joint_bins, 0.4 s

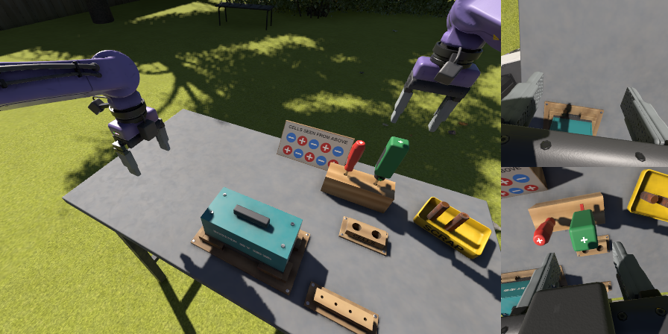R joints 136 37 49 62 -11 -123 80, 576 -343 288, -2 1 -100, -39 -92 0, 66. L joints 147 33 27 90 -17 -87 -65, 537 281 182, 0 0 -100, 91 -41 0, 94. Torso joints 674. Base. Head 3 45. Camera 131 4 572, 70 3 -71, 5 -100 0

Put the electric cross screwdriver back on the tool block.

128 127 128 127 129 127 128 179 128 128 128 128 128 128 128 255 128 128 128 128 128 128
